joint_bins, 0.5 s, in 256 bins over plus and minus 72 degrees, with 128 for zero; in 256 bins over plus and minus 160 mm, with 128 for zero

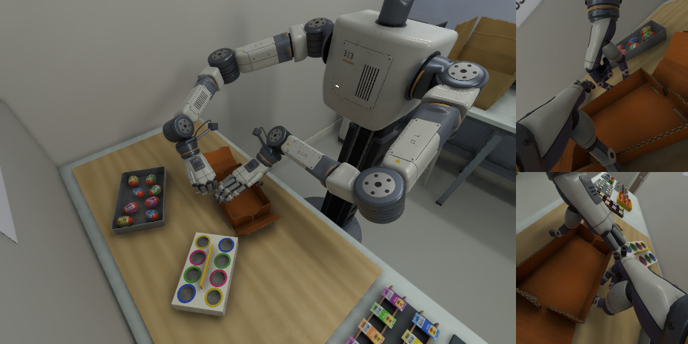R joints 71 35 -86 69 114 -62 -62, 584 -132 60, -10 1 -99, 7 100 0, 14, tips 14 26 125, 15 67 125, 6 43 74, -10 40 66, -21 39 60. L joints 68 12 -100 103 16 -84 97, 519 -63 62, 22 -2 -98, -97 7 -22, 96, tips 15 37 106, 21 -130 107, 4 -130 108, -12 -131 104, -31 -125 83. Torso joints 734. Base. Camera 790 381 688, -43 -55 -71, -80 60 2

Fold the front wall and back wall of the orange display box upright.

128 128 128 128 128 128 128 37 129 129 127 128 128 128 128 128 128 128 128 128 128 128 128 127 127 136 118 153 135 114 255 128 128 128 128 133 131 128 132 132 128 132 131 128 131 132 128 128 128 128
